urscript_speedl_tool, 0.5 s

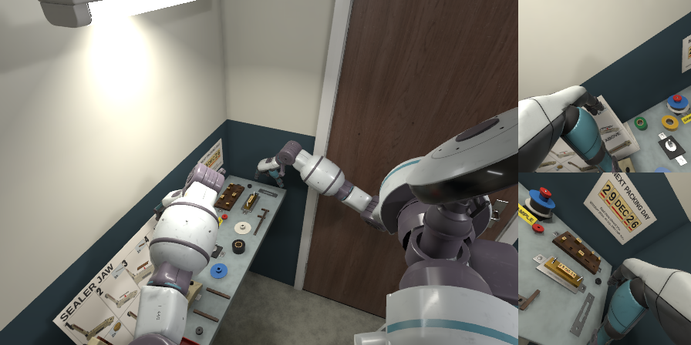R 58 935 1176, 11 97 22, -89 0 46, 82, tips 21 -12 152, 22 126 154, 8 54 93. L -243 733 693, 0 100 0, 94 0 -34, 119, tips 21 13 152, 30 -130 154, 6 -130 154. Base. Camera 1884, 1 60 80, 100 -1 0

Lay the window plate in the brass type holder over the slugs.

speedl(in_tool([0.006, -0.001, 0.023, 0.07, 0.06, 0.58]), a=5) # right
rq_move(144) # right
set_thumb([0.001, 0.031, 0.000]) # right
set_index([0.001, -0.035, 0.000]) # right
set_middle([0.000, 0.000, 0.000]) # right
speedl(in_tool([0.000, 0.000, 0.000, 0.00, 0.00, 0.00]), a=5) # left
rq_move(0) # left
set_thumb([0.000, 0.000, 0.000]) # left
set_index([0.000, 0.000, 0.000]) # left
set_middle([0.000, 0.000, 0.000]) # left
set_base([0.000, 0.000, 0.000])
